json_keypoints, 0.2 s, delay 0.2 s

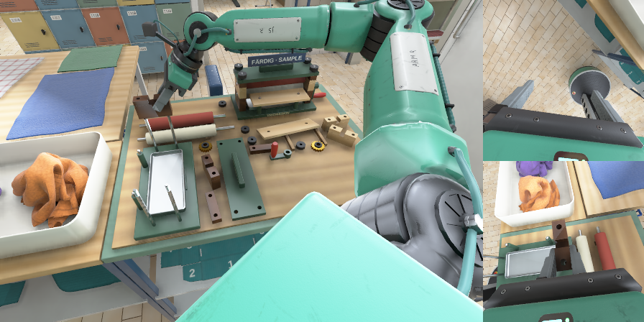R 632 -260 193, 35 54 -77, 85 -53 1, 23. L 442 454 300, 0 0 -100, 0 -100 0, 110. Base. Head -44 47. Camera 112 -55 535, 49 -47 -73, -69 -72 0
{"right": {"points": [590.5, -324.3, 285.1, 613.7, -248.4, 192.5, 650.5, -271.3, 193.0]}, "left": {"points": [442.1, 454.4, 419.9, 441.9, 389.3, 299.9, 441.8, 519.3, 299.8]}, "base": [0.0, 0.0, 0.000], "head": [-0.761, 0.823]}

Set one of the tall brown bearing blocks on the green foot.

{"right": {"points": [590.5, -324.2, 276.0, 623.4, -254.4, 183.6, 640.4, -265.0, 183.8]}, "left": {"points": [442.0, 454.5, 419.9, 442.0, 389.4, 299.9, 441.9, 519.4, 299.9]}}
